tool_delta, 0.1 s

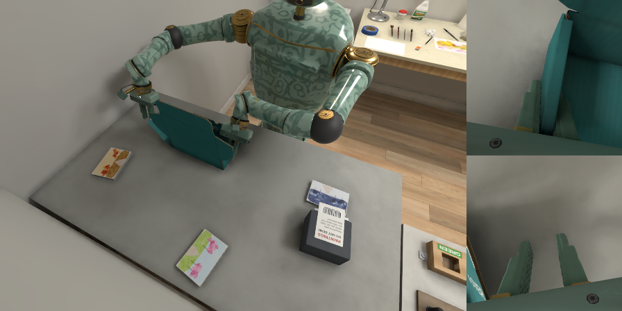R -358 651 690, -9 98 -17, -89 -1 46, 28. L -12 685 510, -25 84 -48, -89 -1 46, 10. Base. Camera 707, 0 80 60, 100 0 0

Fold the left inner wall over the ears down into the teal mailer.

R506476482500502501512 L497498512501503500499 B500500500
